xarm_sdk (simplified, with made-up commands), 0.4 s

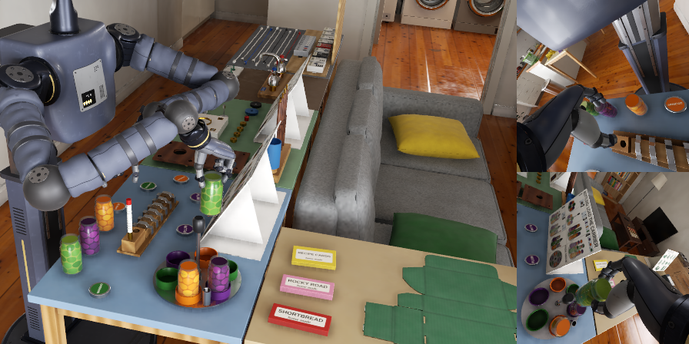R 535 -112 319, -1 0 -100, 46 89 -1, 44, tips 15 17 124, 23 76 125, 6 76 125, -10 42 56, -22 42 51. L 216 -31 193, 1 0 -100, 79 62 0, 68, tips 15 -5 125, 24 -88 125, 6 -88 126, -10 -41 66, -21 -39 59. Base. Camera 1057 -1274 1034, -29 83 -48, 93 36 7
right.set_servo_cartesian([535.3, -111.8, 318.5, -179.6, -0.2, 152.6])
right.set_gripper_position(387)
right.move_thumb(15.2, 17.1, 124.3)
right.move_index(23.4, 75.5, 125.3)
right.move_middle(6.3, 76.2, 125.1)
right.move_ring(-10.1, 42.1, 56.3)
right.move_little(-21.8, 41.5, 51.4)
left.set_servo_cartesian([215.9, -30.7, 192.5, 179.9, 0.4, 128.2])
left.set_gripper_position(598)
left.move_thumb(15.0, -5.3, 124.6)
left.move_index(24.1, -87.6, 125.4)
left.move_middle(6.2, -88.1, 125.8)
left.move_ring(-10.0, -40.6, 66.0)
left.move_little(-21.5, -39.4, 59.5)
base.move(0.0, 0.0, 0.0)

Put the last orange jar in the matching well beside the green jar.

right.set_servo_cartesian([560.6, -71.6, 235.7, -179.8, 0.3, 153.3])
right.set_gripper_position(256)
right.move_thumb(16.1, 31.7, 122.0)
right.move_index(22.6, 67.8, 124.2)
right.move_middle(6.2, 68.3, 123.1)
right.move_ring(-10.6, 41.7, 56.7)
right.move_little(-21.3, 41.1, 51.8)
left.set_servo_cartesian([149.6, -11.8, 142.2, 180.1, 0.0, 111.9])
left.set_gripper_position(601)
left.move_thumb(15.1, -5.3, 124.7)
left.move_index(24.1, -87.7, 125.4)
left.move_middle(6.2, -88.5, 125.8)
left.move_little(-21.0, -39.5, 59.3)
